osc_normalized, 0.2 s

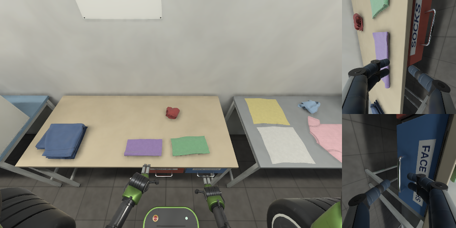R 343 -240 710, 71 -7 -70, 71 7 70, 36, tips 0 -28 146, 12 26 147, -12 26 147. L 372 150 846, 72 -1 -69, -69 6 -72, 40, tips 0 29 146, 12 -28 147, -12 -28 146. Base. Head 0 52. Camera 106 0 1762, 62 0 -78, 0 -100 0

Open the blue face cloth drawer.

[0.042, -0.001, -0.058, -0.008, -0.067, 0.000, 0.57, 0.000, 0.016, 0.000, 0.000, -0.015, 0.000, 0.000, -0.016, 0.000, 0.000, 0.000, 0.000, 0.000, 0.000, 0.000, 0.37, 0.000, 0.000, 0.000, 0.000, 0.000, 0.000, 0.000, 0.000, 0.000, 0.000, 0.000, 0.000, 0.000, 0.000]
